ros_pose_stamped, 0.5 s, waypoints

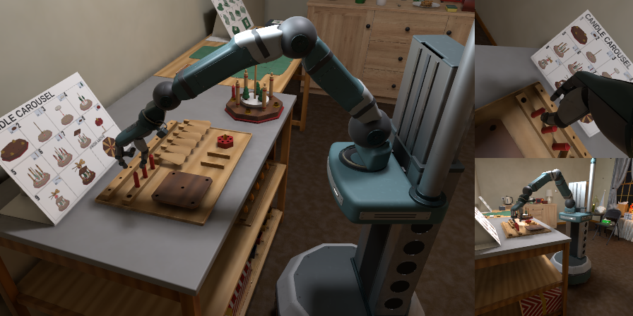R 730 44 862, 2 0 -100, 100 4 2, 19, tips 16 23 124, 16 70 126, 7 44 74. Base. Camera 423 937 1486, 1 -83 -56, -100 -1 -1
pose: {position: {x: 0.7295, y: 0.0436, z: 0.8621}, orientation: {x: 0.693, y: 0.721, z: 0.009, w: 0.007}}
gripper: {position: 0.0188}
thumb: {thumb_x: 0.0155, thumb_y: 0.0231, thumb_z: 0.1244}
index: {index_x: 0.0155, index_y: 0.0703, index_z: 0.1257}
middle: {middle_x: 0.0066, middle_y: 0.0435, middle_z: 0.0739}
base: {forward: 0.0000, left: 0.0000, turn_left: 0.000}

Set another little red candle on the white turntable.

pose: {position: {x: 0.7301, y: 0.0429, z: 0.8240}, orientation: {x: 0.693, y: 0.721, z: 0.008, w: 0.006}}
gripper: {position: 0.0043}
thumb: {thumb_x: 0.0151, thumb_y: 0.0321, thumb_z: 0.1244}
index: {index_x: 0.0161, index_y: 0.0576, index_z: 0.1258}
middle: {middle_x: 0.0066, middle_y: 0.0437, middle_z: 0.0740}
base: {forward: 0.0000, left: 0.0000, turn_left: -0.001}
